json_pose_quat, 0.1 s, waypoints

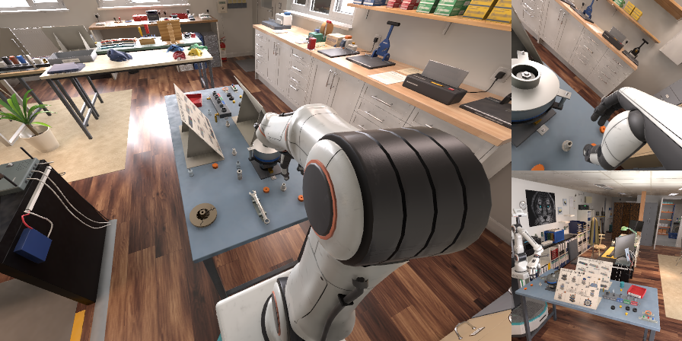R 475 -228 123, 0 0 -100, 16 -99 0, 54, tips 21 29 176, 34 104 178, 9 104 178, -14 57 94, -30 55 85. Base. Head -22 45. Camera 16 125 689, 66 -27 -71, -37 -93 0
{"arm": {"position": [0.475, -0.228, 0.123], "rotation": [0.001, 0.997, 0.079, 0.001], "gripper": 0.054, "thumb": [0.021, 0.029, 0.176], "index": [0.034, 0.104, 0.178], "middle": [0.009, 0.104, 0.178], "ring": [-0.014, 0.057, 0.094], "little": [-0.030, 0.055, 0.085]}, "base": [0.000, 0.000, 0.000], "head": [-0.384, 0.782]}

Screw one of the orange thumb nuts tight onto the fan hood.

{"arm": {"position": [0.416, -0.239, 0.063], "rotation": [0.004, 1.000, 0.015, -0.002], "gripper": 0.055, "thumb": [0.021, 0.027, 0.176], "ring": [-0.014, 0.057, 0.092]}}
